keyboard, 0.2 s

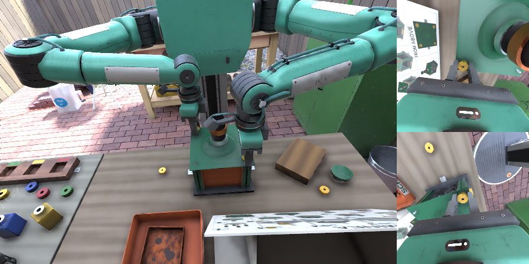R -61 428 509, 0 100 0, 18 0 98, 25. L 85 428 364, 1 100 0, 4 0 100, 24. Base. Camera 1392, -8 65 75, 99 12 0

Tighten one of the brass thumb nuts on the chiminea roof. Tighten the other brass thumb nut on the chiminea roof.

R> w1 e24 x25 L> e24 x24
